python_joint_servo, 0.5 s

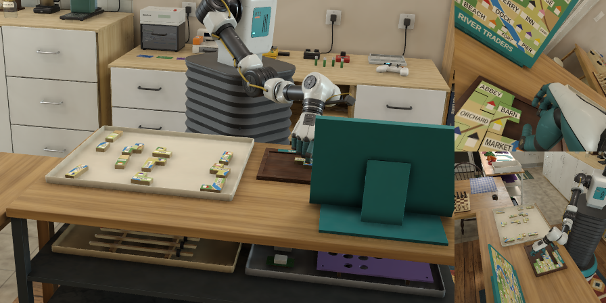R joints 51 -1 54 -32 -80 59, 655 -302 48, 1 1 -100, 53 -85 0, 22, tips 16 21 106, 17 73 108, 6 44 74, -10 40 66, -21 39 59. Torso joints 282. Base. Camera 1817 -1572 708, -72 60 -35, 63 78 3
arm.servo_j([0.897, -0.022, 0.934, -0.554, -1.396, 1.026])
arm.gripper.move(0.022)
arm.move_thumb(0.016, 0.021, 0.106)
arm.move_index(0.017, 0.073, 0.108)
arm.move_middle(0.006, 0.044, 0.074)
arm.move_ring(-0.010, 0.040, 0.066)
arm.move_little(-0.021, 0.039, 0.059)
torso.move(0.282)
base.move(0.000, 0.000, 0.000)

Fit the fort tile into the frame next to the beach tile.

arm.servo_j([0.870, 0.024, 0.983, -0.635, -1.709, 1.403])
arm.gripper.move(0.024)
arm.move_thumb(0.016, 0.020, 0.107)
arm.move_little(-0.021, 0.039, 0.060)
